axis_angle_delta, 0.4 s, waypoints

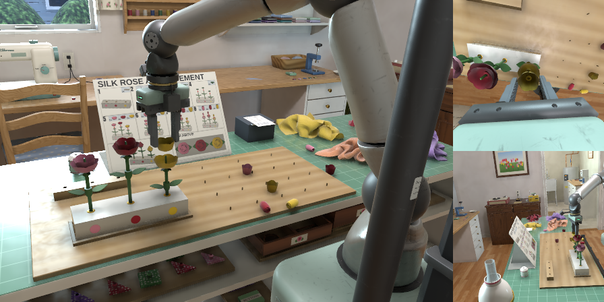R 425 318 210, 0 0 -100, 24 -97 0, 46. Camera -359 564 526, 82 -43 -39, -45 -89 3

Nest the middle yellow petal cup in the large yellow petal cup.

position: 0.0 0.0 -1.7; gripper: 4.4
